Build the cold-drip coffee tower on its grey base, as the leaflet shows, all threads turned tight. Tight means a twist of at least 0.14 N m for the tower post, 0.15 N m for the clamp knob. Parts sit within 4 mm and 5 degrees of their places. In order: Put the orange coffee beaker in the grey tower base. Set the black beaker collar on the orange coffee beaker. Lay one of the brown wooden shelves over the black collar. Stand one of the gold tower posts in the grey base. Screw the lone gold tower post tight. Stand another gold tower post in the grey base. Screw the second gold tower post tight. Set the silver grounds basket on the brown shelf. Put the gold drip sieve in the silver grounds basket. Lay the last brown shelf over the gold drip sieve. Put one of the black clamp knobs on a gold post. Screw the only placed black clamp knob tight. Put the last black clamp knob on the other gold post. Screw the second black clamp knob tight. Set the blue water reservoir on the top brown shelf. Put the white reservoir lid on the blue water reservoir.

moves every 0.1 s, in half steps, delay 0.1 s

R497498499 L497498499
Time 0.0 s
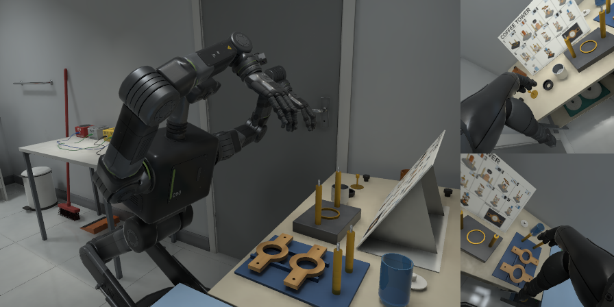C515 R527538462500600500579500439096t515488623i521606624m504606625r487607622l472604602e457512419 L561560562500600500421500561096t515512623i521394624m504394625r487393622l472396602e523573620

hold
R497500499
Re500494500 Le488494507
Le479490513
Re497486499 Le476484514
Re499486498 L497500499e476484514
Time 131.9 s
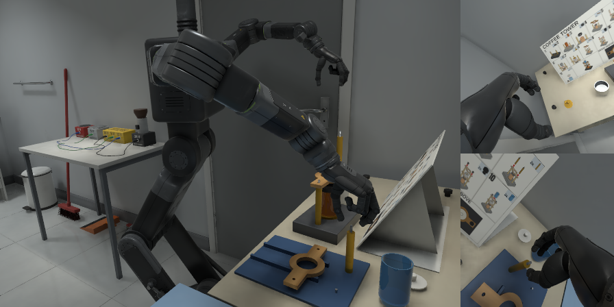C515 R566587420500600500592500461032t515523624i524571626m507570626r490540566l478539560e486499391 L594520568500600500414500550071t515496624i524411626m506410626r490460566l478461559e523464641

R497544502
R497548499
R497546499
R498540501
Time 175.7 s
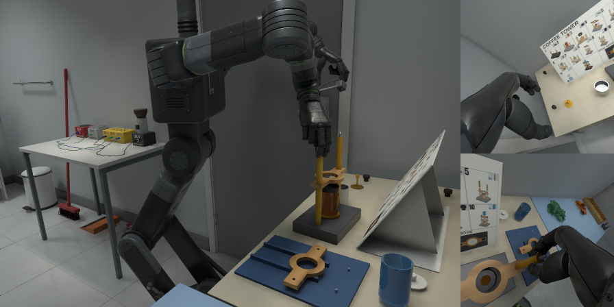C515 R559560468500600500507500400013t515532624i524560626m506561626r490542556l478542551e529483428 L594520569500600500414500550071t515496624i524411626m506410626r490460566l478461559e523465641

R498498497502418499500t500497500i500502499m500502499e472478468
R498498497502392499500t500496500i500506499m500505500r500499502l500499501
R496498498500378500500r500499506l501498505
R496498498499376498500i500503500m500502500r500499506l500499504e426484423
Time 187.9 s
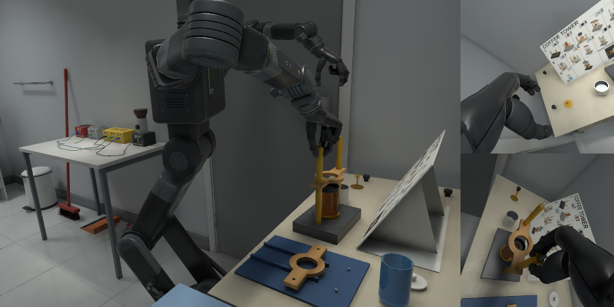C515 R559560467499600500587501550010t514534624i524558626m506559626r490541558l479540552e493486395 L594520569500600500414500550071t515496624i524411626m506410626r490460566l478461559e523465641

R500498500500598500500m499492497r499501499l500501499
R500498500500608500500
R500496500500618500500e594510556
R499496498499620498500r500502499
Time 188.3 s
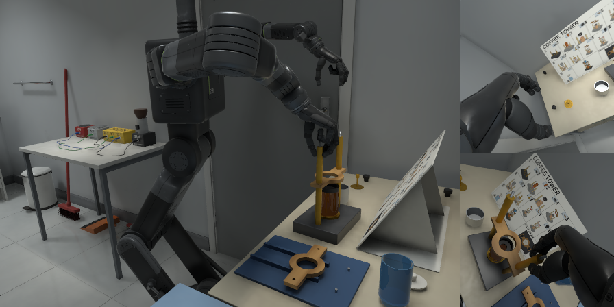C515 R559560467499600501599501487010t515534624i524558626m506559626r490542556l478541551e501491398 L594520569500600500414500550071t515496624i524411626m506410626r490460566l478461559e523465641

R499498498500622500500e597508580
R497498499500622500500e588512580
R497496499498620501500e578478588
R497498499499618503500e568446594
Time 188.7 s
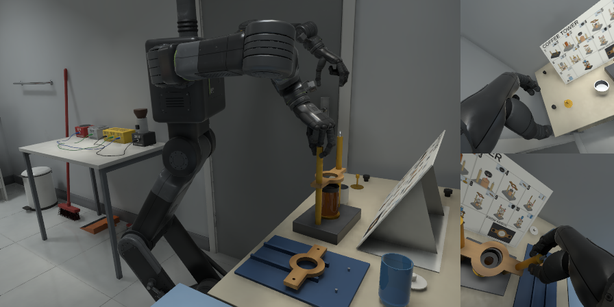C515 R559560467501600501561501421010t515533624i524558625m506558626r490543556l478542551e518493412 L594520569500600500414500550071t515496624i524411626m506410626r490460566l478461559e523465641

R497496499498588501500e545442571
R497494499498548501500
R497496499
hold
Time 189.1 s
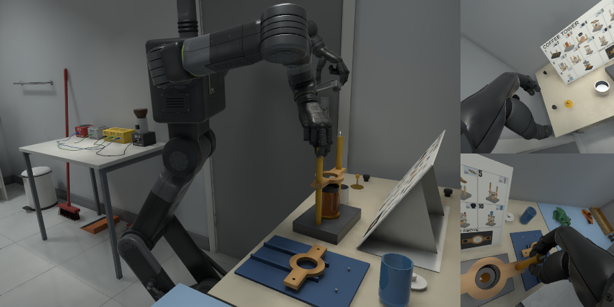C515 R559560467501600499516499401010t514533624i524558625m506559626r490543556l478542551e527485425 L595520569500600500414500550071t515496624i524411626m506410626r490460566l478461559e523465641

Rt501510497i499495498m500495497
Rt501509498
hold
R496496500
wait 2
R496496500502498499500
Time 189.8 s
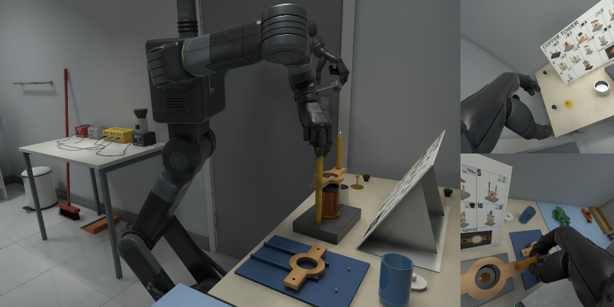C515 R559560467500600500516500401010t515534624i524558625m506559625r490543556l478542551e528485425 L595520569500600500414500550071t515496624i524411626m506410626r490460566l478461559e523465641

R496496500502494499500t500504499i499497499m500498499
R497496502500482500500t500499500i499500500m500501500
R495496503500466500500i500501500
R496496500500434500500t500498500i500501500m500501500e475480470
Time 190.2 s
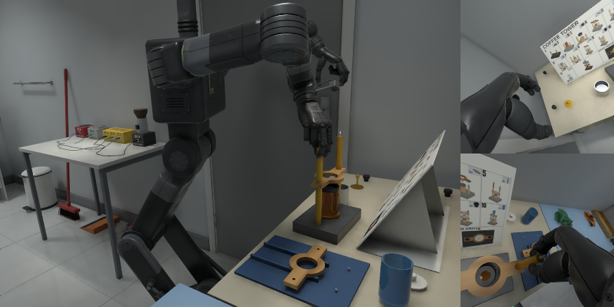C515 R559560468500600500523500403013t515533624i524561626m506561626r490543556l478542551e527485425 L594520569500600500414500550071t515496624i524411626m506410626r490460566l478461559e523465641

R496498500500404500500t500497500i500501499m500501499
R496498498500384500500t500495500i500502499m500503499e438474432
R496498498500382500500i500505499m500505499r500498504l500499501
R495498496502382499500l501498505e411486421
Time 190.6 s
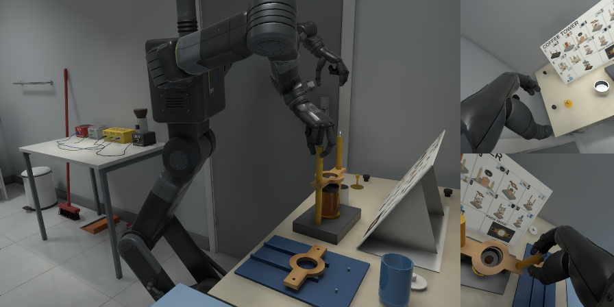C515 R559560468500600500575500434020t515529624i524563625m506564625r490543556l478542551e521481417 L594520569500600500414500550071t515496624i524411626m506410626r490460566l478461559e523465641

R495498496502382499500i500502500m501502500r500498507l500499504
R497498495500382500500r500500504l500499503e402492430
R497498495500382500500m500499500r500500503l500500502
R498498497502396499500r500500502e442476474
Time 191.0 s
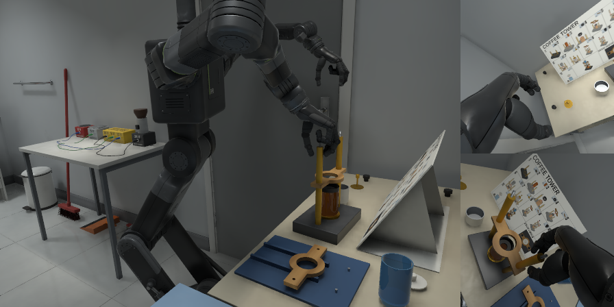C515 R558560468499600499600501506024t515528624i524566625m506567625r490541563l478540556e504479402 L594520569500600500414500550071t515496624i524411626m506410626r490460566l478461559e523465641

R500498496502410499500r500499503l501500502
R501498497503422501500r500500502e498428524
R503498498502436499500l500500502
R505496497501450497500r500500501e509470518
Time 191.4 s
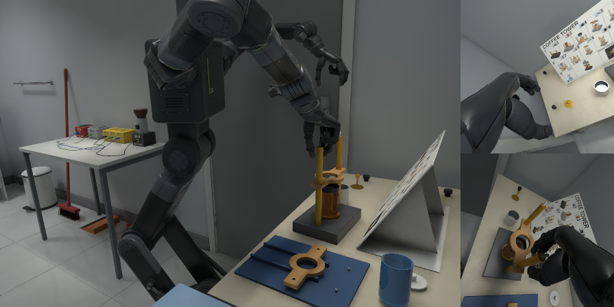C515 R558560467499600500580501560024t515528624i524566625m506566625r490540566l479539558e497472400 L594520568500600500414500550071t515496624i524411626m506410626r490460566l478461559e523465641

R503496498501458497500
R499498498500458500500e486570464
R496498498500458500500
R496500498500454500500e493584472
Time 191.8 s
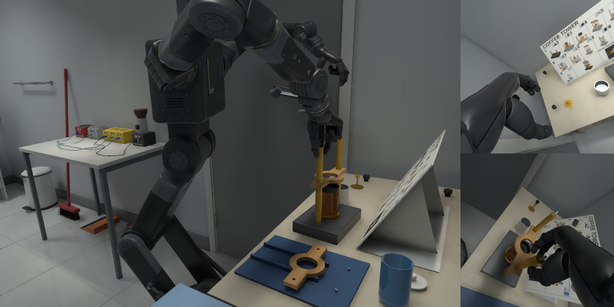C515 R559560467500600500560500580024t515528624i524566625m506566625r490540566l478540559e497473400 L594520569500600500414500550071t515496624i524411626m506410626r490460566l478461559e523465641

R499500498500434500500e506592483
R500498500500416500500
R500498500502428499500
R499496503502462499500
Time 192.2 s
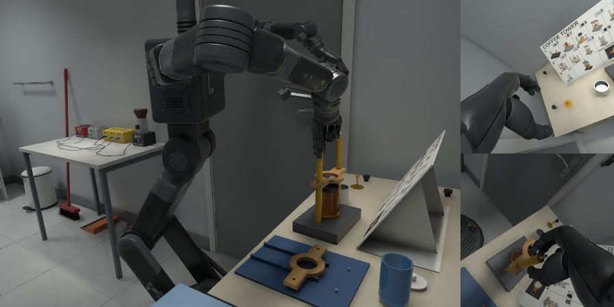C515 R559560467500600500520500598024t515528624i524566625m506566625r490540566l478540559e498489397 L594520568500600500414500550071t515496624i524411626m506410626r490460566l478461559e523465641

hold
R497498499
hold
Rt500505500i500496500m500496500
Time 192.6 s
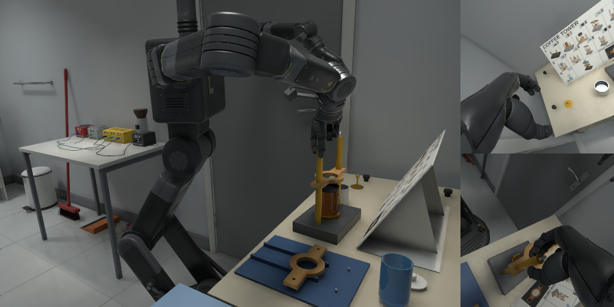C515 R559560467500600500510500599024t515528624i524566625m506566625r490540566l478540559e500491398 L594520569500600500414500550071t515496624i524411626m506410626r490460566l478461559e523465641

hold
Rt500505500i500496500m500496500
Rt500505500i500496500m500496500
R497498499500502500500t500505500i500496500m500496500
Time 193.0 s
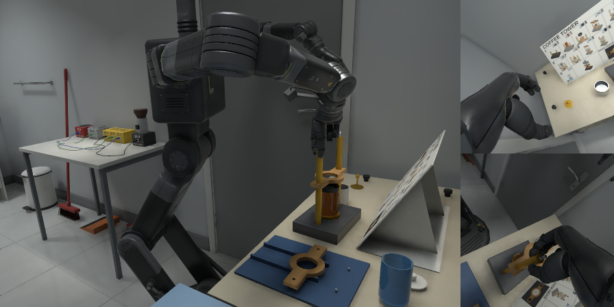C515 R559560467500600500510500599015t515532625i524562625m506562625r490540566l478540559e500491398 L594520569500600500414500550071t515496624i524411626m506410626r490460566l478461559e523465641

Rt500499500i500495500m500501500
R497498499500510500500t500499499i500495500
R498500501500530500500t501510497i499497499m500495498r500500499
R497500499500550500500t502519494i498494497m500491497r500500497l501500498
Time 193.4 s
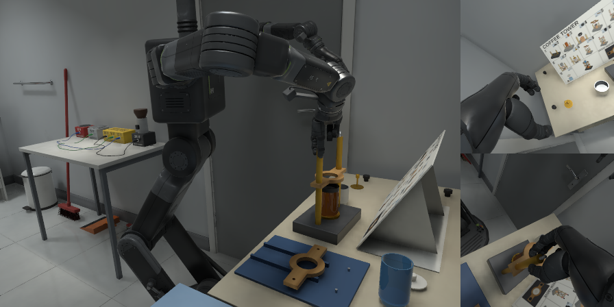C515 R559560467500600500515500599013t515532624i525558626m506562625r490540566l478540559e500491397 L594520569500600500414500550071t515496624i524411626m506410626r490460566l478461559e523465641

R497498499500562500500e474462492
R497498499500566500500t502519494i498492497m500491497r500500497l501501497
R497498499500566500500m500490496r500500497
R497498499500566500500r500500497l500500498e490466503
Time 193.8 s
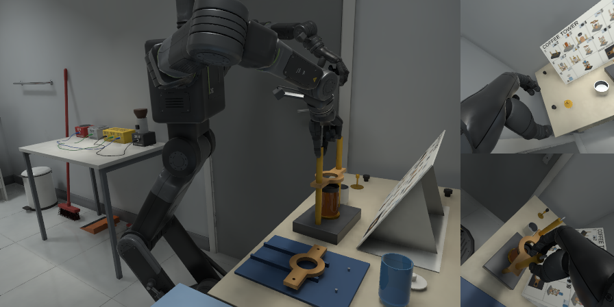C515 R558560467500600500552500586009t514535624i524558625m506561625r490540563l479540556e496485396 L594520568500600500414500550071t515496624i524411626m506410626r490460566l478461559e523465641

R497498502500564500500t503521492i498490496m499488495r500500497l500500498e491494496
R497498502500562500500t503523491i498489496m499487494r500500497l500500498e492528491
R496498500500570500500t503521492i498490496m499488494l500501498e496548489
R497498499500582500500t504523491m499487494r500501497l500501498
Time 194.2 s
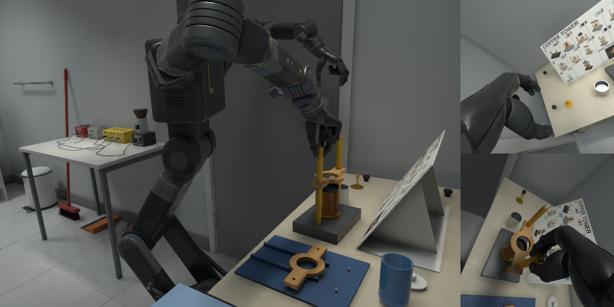C515 R558560467500600500582500558009t514536624i524558625m506561625r490540559l479540554e494483395 L594520569500600500414500550071t515496624i524411626m506410626r490460566l478461559e523465641

R498498501500592500500t504524490i497489496m499486494l500501498
R498498501499602498500m500485493l500501498
R498498501501606497500r499501499e577514543
R498498501500608500500
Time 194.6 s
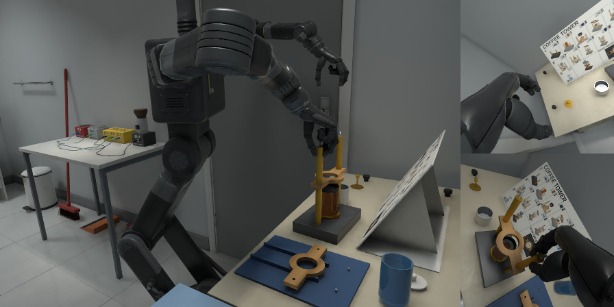C515 R558560468500600500600500501009t515536624i524559625m507561625r490541557l478542551e498490397 L594520569500600500414500550071t515496624i524411626m506410626r490460566l478461559e523465641

R498498501500600500500
R498496501498584501500r500502499e574506558
R498496501500570500500
R497496499501564502500
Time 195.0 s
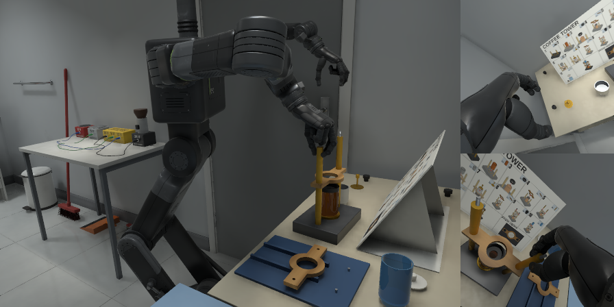C515 R559560468501600500583500444009t515536624i524559625m507561625r490543556l478542551e513492407 L595520569500600500414500550071t515496624i524411626m506410626r490460566l478461559e523465641

R497498499501562502500t503522492i498490496m498486494
R497498499499560503500t503520492m498487494e540496544 Le498500501
R496498500498560501500t502517494i498492497m499489495e539474549
R496496500498560501500t502518493m500488495e535456551
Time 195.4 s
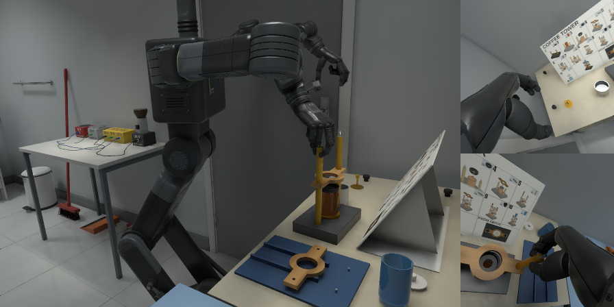C515 R559560468500600501554500416009t515536624i524559625m506561625r490543555l478542551e522494415 L594520569500600500414500550071t515496624i524411626m506410626r490460566l478461559e523465641

R496498500500562500500e529460545
R497498499501560502500t502520492i498490496m499487494e525458546
R496498500501550502500t503523491i498488496m499485493e519462540
R496496500501530502500t503524490
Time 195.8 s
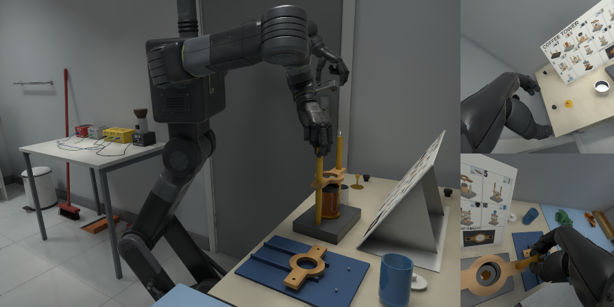C515 R559560468500600500517500401009t514537624i524559625m505561625r490543555l478542551e527486424 L595520569500600500414500550071t515496624i524411626m506410626r490460566l478461559e523464641

R495496499
hold
hold
R495496499500496500500t503519493i497491497m500488495
R495496499500492500500t501507498i499497499m500495498
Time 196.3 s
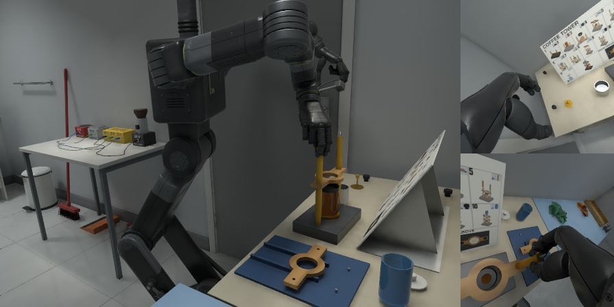C515 R559560468500600500508500400008t514537624i525558625m505561625r490543555l478542551e529483427 L595520569500600500414500550071t515496624i524411626m506410626r490460566l478461559e523465641

R495498499500480500500t500499500i500501500m500501500
R495498499502464499500t500499500m500501500
R495498499502432499500t500499500i500501500m500502500
R495498496500400500500t500498500i500501500m500502500e459474450
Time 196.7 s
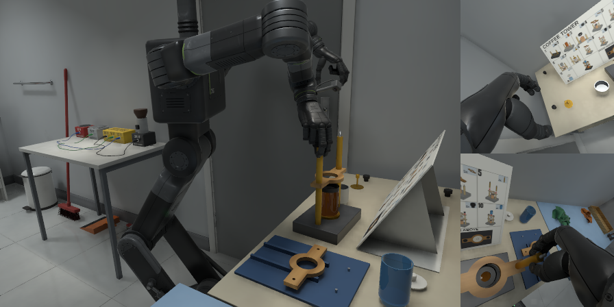C515 R559560468500600500519500402012t514535624i526561626m505563626r490543555l478542551e528482426 L594520569500600500414500550071t515496624i524411626m506410626r490460566l478461559e523465641

R495498496500382500500t500494500i500504500m500505500r500499501l500500501
R495498496500376500500t500493500i499506499r500498504l500498504
R496498498500374500500i499504500m501502500l501497504e412490415
R498498497499382498500t501498500i499501500m501499500r500499506l500499503
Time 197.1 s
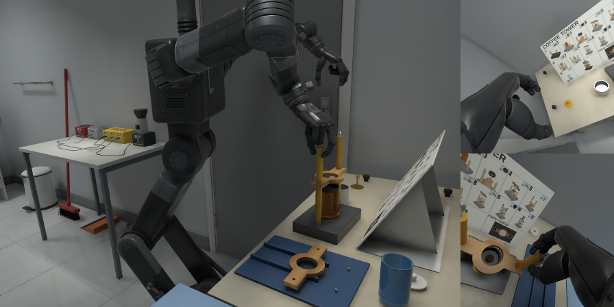C515 R558560468500600500578501437021t514530624i525565626m505567626r490542557l478541552e518479415 L594520569500600500414500550071t515496624i524411626m506410626r490460566l478461559e523464641

R496496498501420497500i499500500l500500502
R497496499501462497500r500500504
Rl501500502
Rr500500502
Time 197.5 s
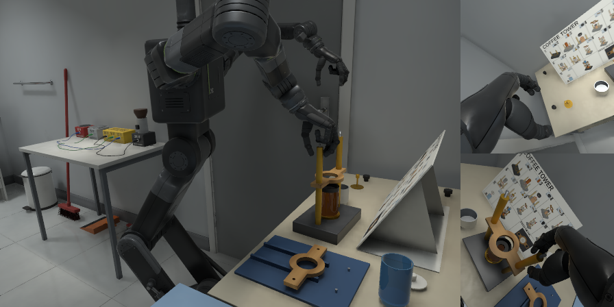C515 R558560467500600500599500488023t515528624i524566625m506566626r490541563l478540556e506478404 L594520568500600500414500550071t515496624i524411626m506410626r490460566l478461559e523465641

Rl500500502
Rr500499501
R498500497r500499501
Rl501500501
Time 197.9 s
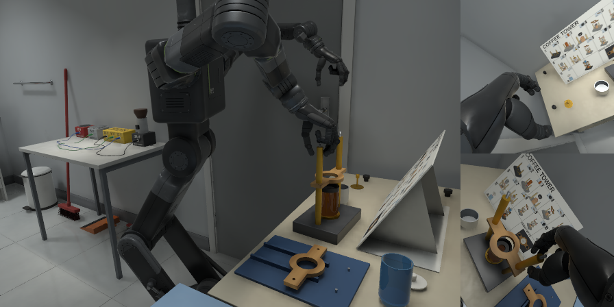C515 R558560468501600500599499488023t515528624i524566625m506566626r490541565l478540558e506478404 L594520569500600500414500550071t515496624i524411626m506410626r490460566l478461559e523465641

R499502498
hold
Rl500499501
R499498498
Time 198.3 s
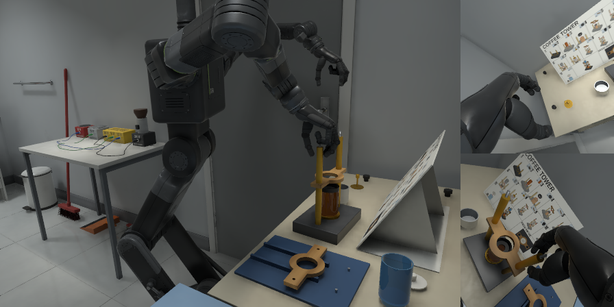C515 R558560467501600500599499488023t515528624i524566625m506566626r490540566l479540559e506479404 L594520569500600500414500550071t515496624i524411626m506410626r490460566l478461559e523465641

hold
Rt500505500i500495500m500494499
hold
R497498499501502502500t500505500i500495500m500494500
Rt500504500i500495500m501500500
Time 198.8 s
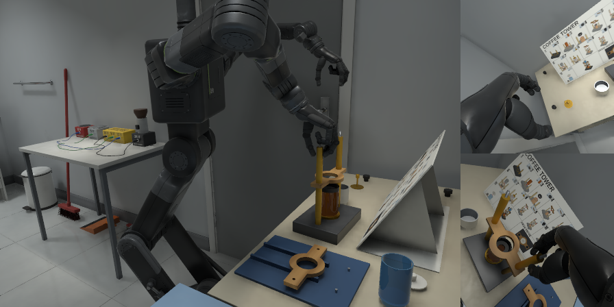C515 R558560467501600500599499488015t515532624i524562625m506562625r490540566l478539560e506479404 L594520569500600500414500550071t515496624i524411626m506410626r490460566l478461559e523465641

Rt500504500i500497500m500501500
Rt500503499i499497499m500496499
R497498499500508500500t501510496i499494498m499492497r500501498l500500498
R497498499499522498500t502517494i498491497m499489496r500500497l501500497e520496514
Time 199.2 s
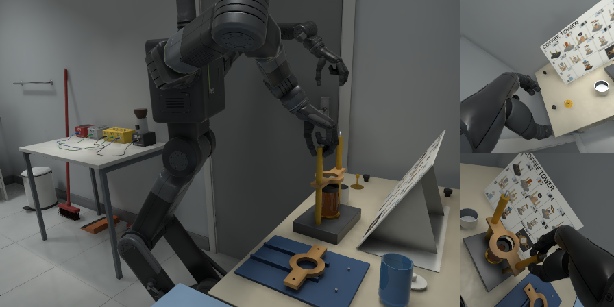C515 R558560467500600500599500487012t515534624i524560626m506562626r490540566l478539560e506478404 L594520569500600500414500550071t515496624i524411626m506410626r490460566l478461559e523465641

R498498501500536500500t502518493i498490496m499489495r500500497
R498498501500548500500t502516495i498491497m500491496r500500497l501501497
R498498501500556500500r500500497e546500538
R497498499500560500500i498492497r500500497l500500498
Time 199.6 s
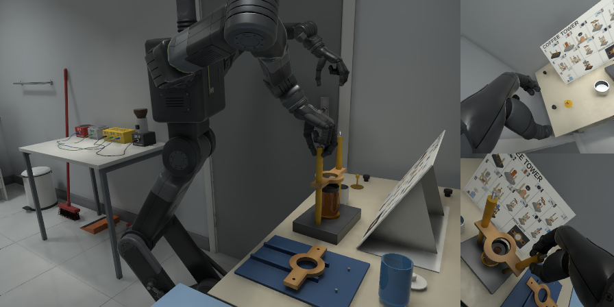C515 R558560468500600501593500464009t513535624i524559625m506560625r490540562l479540556e511478407 L594520569500600500414500550071t515496624i524411626m506410626r490460566l478461559e523464641

R497498499500560500500t505516494r500500497l500500498
R497498499500558500500l500501498e541504545
R497498499500558500500t506518493i498492497m499488495r500501497l500501498
R497498499500560500500t507520492i498491496m499487494l500501498
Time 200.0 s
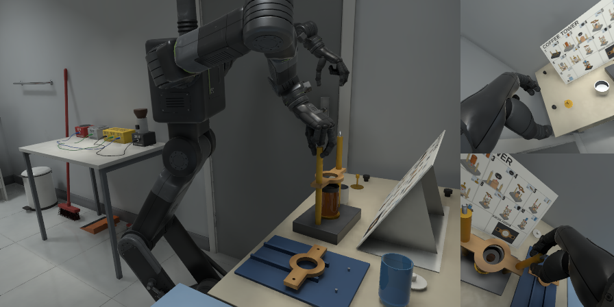C515 R559560468500600500572500431009t512536624i524558625m506561625r490540559l479540553e519479415 L595520569500600500414500550071t515496624i524411626m506410626r490460566l478461559e523464641

R497496499500560500500t508523491i498490496m499486494
R497496499500560500500t509522491r499501499l500501499
R497496499500558500500t510522491e526510531
R496496498500560500500i497490496m500485493r500502499
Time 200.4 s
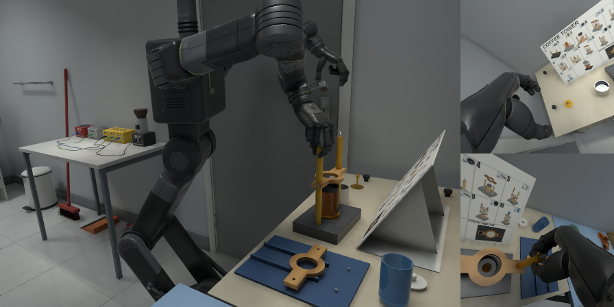C515 R559560468501600500540500409007t511537623i524558625m505561626r490542557l478542551e525482422 L595520569500600500414500550071t515496624i524411626m506410626r490460566l478461559e523465641

R496496498501548502500
R496496498501526502500
Rt512521491
R495496499500502500500
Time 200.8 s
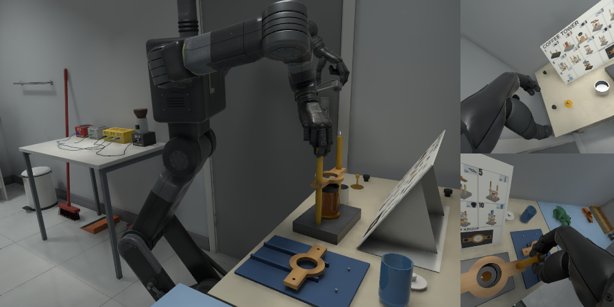C515 R559560468500600500516500401007t510537623i524558625m505561626r490543556l478542551e528484426 L595520569500600500414500550071t515496624i524411626m506410626r490460566l478461559e523464641

hold
Rt514521491i497489496
Rt511516494i498492497m500489495
R495498499500498500500t504505499i499497499m500496499
R496498498500494500500t500499500i500501500m500501500
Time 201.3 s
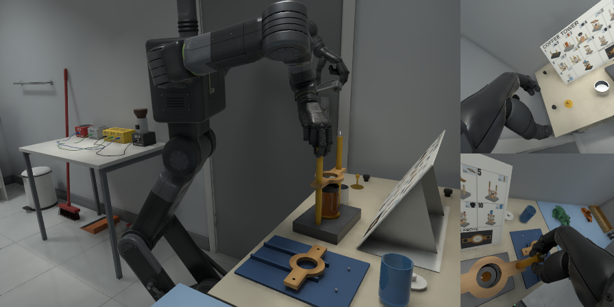C515 R559560468500600500515500401007t511537623i525558625m505561626r490543556l478542551e528484426 L595520569500600500414500550071t515496624i524411626m506410626r490460566l478461559e523464641

R496498498500482500500t500499500m500501500
R496498498500466500500t500498500i499501500m500502500
R496498498500436500500t500498500i499502500m500502500e476478472
R495498496500410500500t501494500i499504500m500505500r500499501l500499501
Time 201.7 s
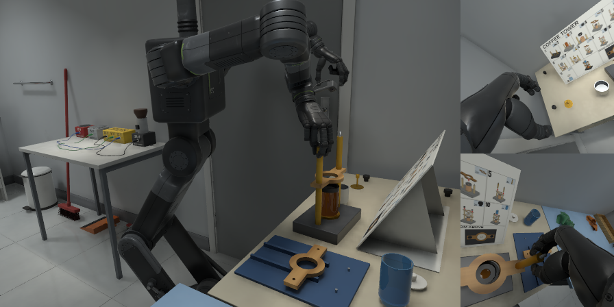C515 R559560468500600500529500404013t510535623i525561625m505563626r490543556l478542551e527483425 L594520569500600500414500550071t515496624i524411626m506410626r490460566l478461559e523464641

R495498496502394499500t503494501i499505500m501503500r500499502l500500503
R495498496502390499500t503495501r500498506l500499504e432482429
R496498498500390500500t503498501r500499504l501497504
R496498498499396498500m501500499l501498504
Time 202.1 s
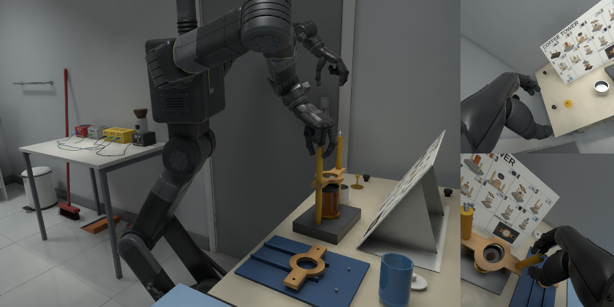C515 R558560467500600500583500444023t513528624i523566625m505567626r490541560l478541555e518479414 L594520569500600500414500550071t515496624i524411626m506410626r490460566l478461559e523464641

R497496499501430497500r500498503l501499504
Rr500498503
R500498500502492499500r500499503
Rl500500501
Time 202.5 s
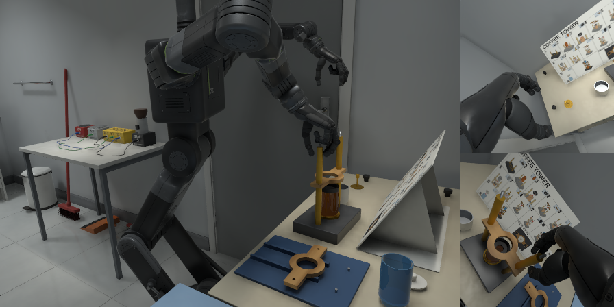C515 R558560467501600500598500481023t514528624i523566625m506566625r490539564l479539559e507479405 L594520568500600500414500550071t515496624i524411626m506410626r490460566l478461559e523465641

Rr500501501
Rr500501501
Rt501505500i500495500m500496500
R497498499500502500500
Rt501505500i500495500m500496500
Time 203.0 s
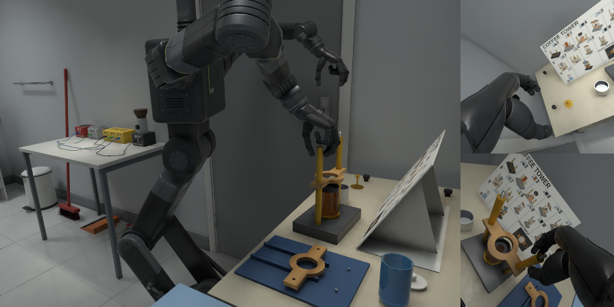C515 R558560468500600500598500481021t514529625i523565625m506566625r490540565l479539560e507479404 L594520569500600500414500550071t515496624i524411626m506410626r490460566l478461559e523465641

Rt500505500i500495500m500496500
Rt500504500i500499500m500495500
R497498499500502500500t500504498i500498499m500498499
R497498499500508500500t501513495i499493497m500495497r500500498l500501498
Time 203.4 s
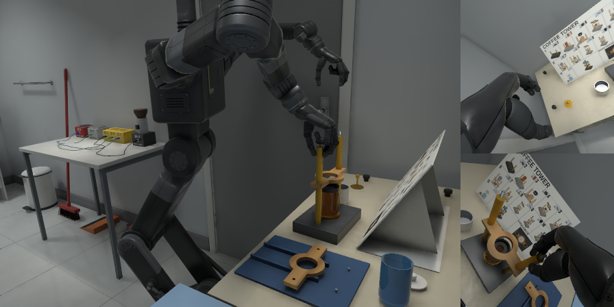C515 R558560468500600500598500480012t515534625i524561626m506562626r490540566l479539560e507479405 L594520569500600500414500550071t515496624i524411626m506410626r490460566l478461559e523465641

R497498499500520500500t502518493i498491497m499492496r500500497l501500497e518496515
R498498501500536500500l501500497
R500498500500548500500i498491497r500500497l501500497
R499498498500556500500m500491496r500500497e543502537
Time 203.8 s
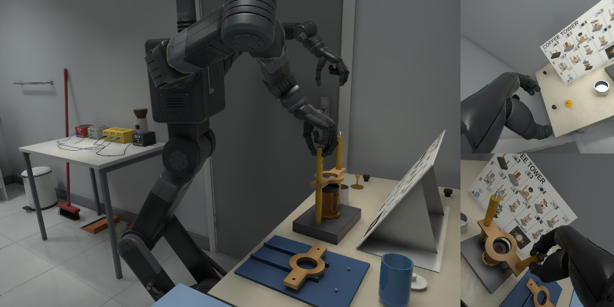C515 R558560468500600500595500469010t514536624i523560625m506561625r491540563l479539557e510479407 L594520569500600500414500550071t515496624i524411626m506410626r490460566l478461559e523464641

R499496498500558500500t505516494l500500498
R499496498500560500500t506517494r499500497l500500498
R497498499500560500500t507519493i498491497m500489495l500500498e540502544
R496498498500560500500t509522492i498491497m500488495r500501498l500501498
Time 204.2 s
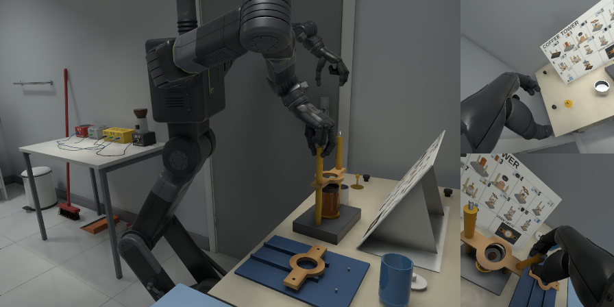C515 R559560468500600501577500436009t511536623i524558625m506562625r490540560l479539554e518480414 L595520569500600500414500550071t515496624i524411626m506410626r490460566l478461559e523464641

R496496498500560500500t510523491i498491496m499487494r500501498l500501498
R496496498501560502500t512523491
R496498498499560503500r500501499l500501499
R495498496498560501500
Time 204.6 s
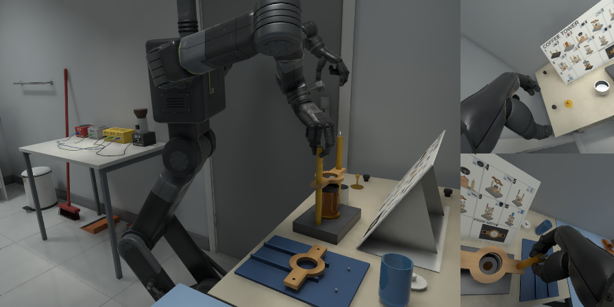C515 R559560468501600501547500412007t509537623i524556624m506563625r490541557l479540552e524482422 L595520569500600500414500550071t515496624i524411626m506410626r490460566l478461559e523465641

R495498496500560500500t514522491m500485493r500502499l500501499e522506533
R493498497500548500500
R493496497501528502500
Rt504520491i498494498m499483492r499501500e502496503
